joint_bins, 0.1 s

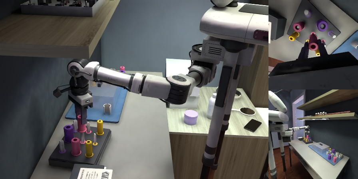R joints -94 98 83 78 85 98 128, 583 488 940, 1 2 -100, 92 -39 0, 31. Torso joints 572. Base. Camera -20 1201 1555, 41 -79 -46, -88 -47 3

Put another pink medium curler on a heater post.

128 125 130 129 130 125 127 48 128 128 128 128
